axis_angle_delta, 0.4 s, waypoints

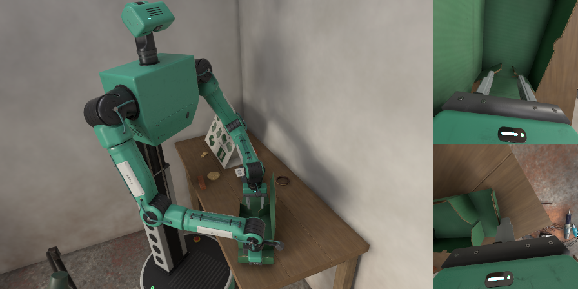R 546 -93 53, -7 15 -99, 47 -87 -17, 0. L 403 168 70, 2 -1 -100, -88 -48 -1, 54. Base. Camera 910 -731 1016, -54 68 -50, 81 57 -9

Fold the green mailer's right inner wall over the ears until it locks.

right position: 0.2 -0.3 -3.3; rotation: -0.89 -0.45 0.00 8.0
left position: -0.5 0.3 -1.2; rotation: 0.20 0.92 -0.34 1.0; gripper: 5.6
base: 0.0 0.0 0.0
